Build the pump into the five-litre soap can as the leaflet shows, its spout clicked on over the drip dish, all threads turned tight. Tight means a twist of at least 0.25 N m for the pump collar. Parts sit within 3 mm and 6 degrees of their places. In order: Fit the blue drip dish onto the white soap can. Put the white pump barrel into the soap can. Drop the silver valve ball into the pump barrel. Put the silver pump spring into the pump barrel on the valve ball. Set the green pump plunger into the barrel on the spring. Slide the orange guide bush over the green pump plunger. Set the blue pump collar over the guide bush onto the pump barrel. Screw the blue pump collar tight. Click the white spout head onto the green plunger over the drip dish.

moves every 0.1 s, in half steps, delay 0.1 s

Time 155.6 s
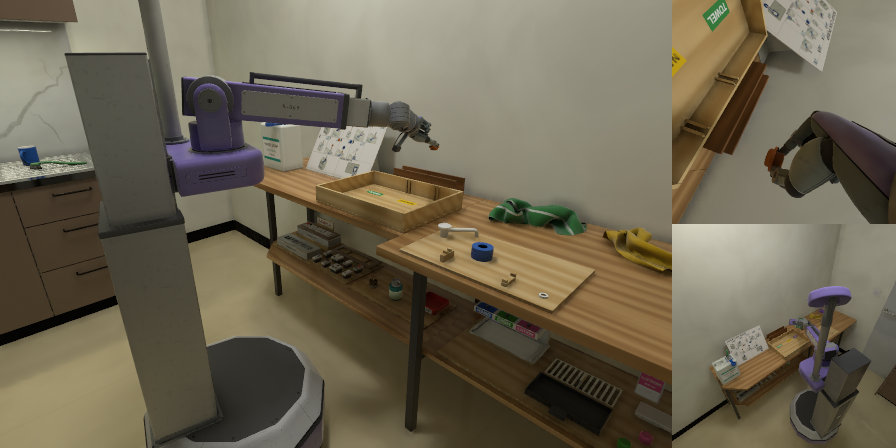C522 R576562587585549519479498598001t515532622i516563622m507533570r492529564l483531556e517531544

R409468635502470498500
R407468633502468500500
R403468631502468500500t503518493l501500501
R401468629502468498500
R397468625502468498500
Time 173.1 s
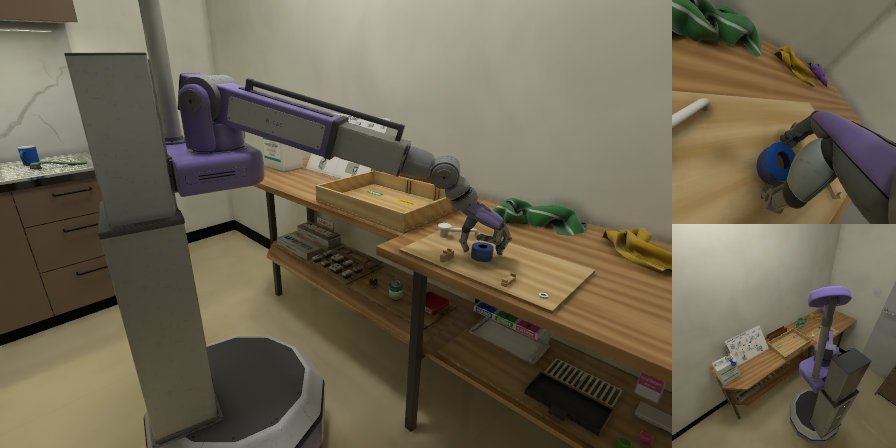C522 R588610476500600500599500485064t515508622i524588623m506587623r492531578l482532571e537553483

Rt501513499i500495501m500494499r500499497l501500498
Rt499500500i500496500m500497500r500500499l501500500
Rt500501500i500495500m500495500
Rt499499500i500494499m500496500r500501501
Rt500502500m500496500
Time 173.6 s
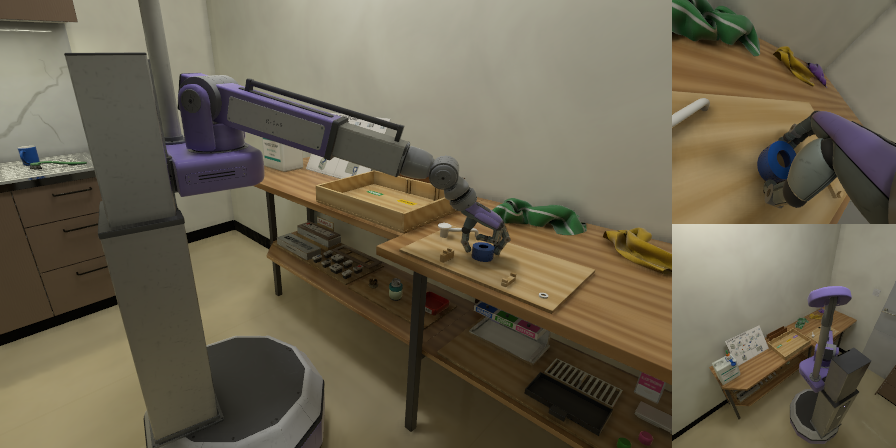C522 R588610476501600500599499484053t515513622i524582624m506581623r492531578l482532570e536553483

Rt500503500i500500499
Rt500503500i500499500
Rt501513498i500493500m500493499r500499498l500500499
Rt502526493i499485499m500486496r500499496l501499497
Rt503536488i498480497m499480494l502499496
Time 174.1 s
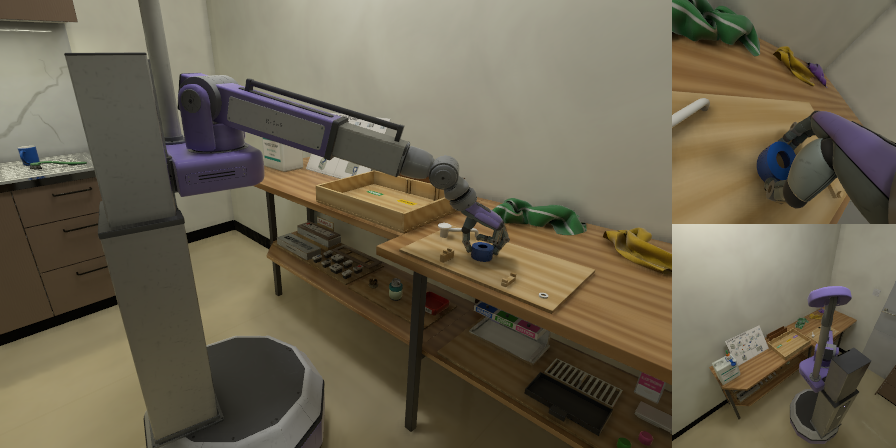C522 R588610476501600500599499484046t515516622i524577623m506578623r492531577l482532570e536553483

Rt503534489i498482497m499481494r500499496l502500496
R500494500t503536487i498479496m499479493r500499496l502500496
R500486500r500499496l501499496
R498470500r500499496l501499496
R498454500t504536487r500499496l501499496
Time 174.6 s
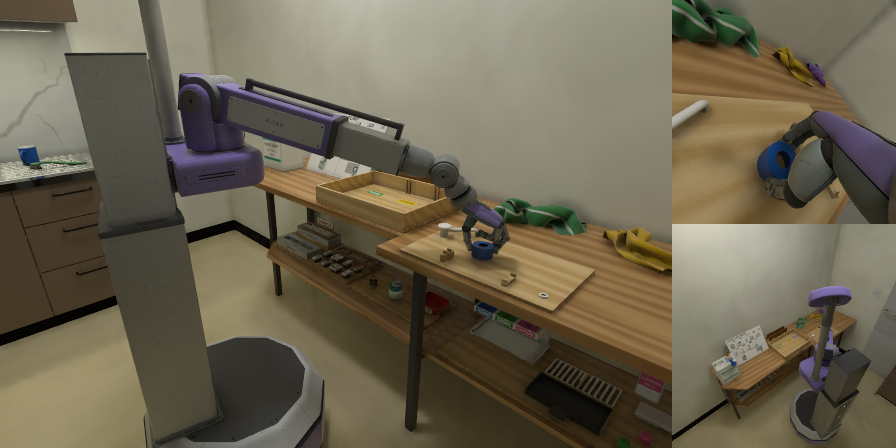C522 R588609476500600500599500484044t515518622i524576623m505577623r492530572l484530563e536553483

R498442500r500499496
R500442500r500499496l500500498
R500456500r500499496
R500476500
Rr500500497l500501499
